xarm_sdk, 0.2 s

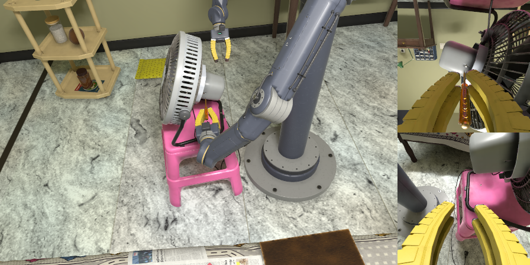R 370 -202 658, 0 77 -64, 100 0 0, 35. L 460 169 661, 0 -100 -4, 99 1 -12, 9. Camera 424 1111 1589, 6 -67 -74, -100 2 -10
right.set_servo_cartesian([369.9, -202.0, 658.3, 179.9, -50.1, 90.1])
right.set_gripper_position(267)
left.set_servo_cartesian([459.6, 169.1, 661.2, -106.9, 82.7, 163.3])
left.set_gripper_position(73)

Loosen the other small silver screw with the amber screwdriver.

right.set_servo_cartesian([369.8, -202.1, 658.3, 179.8, -50.0, 90.3])
right.set_gripper_position(260)
left.set_servo_cartesian([457.8, 162.3, 661.4, -92.5, 60.6, 178.0])
left.set_gripper_position(0)
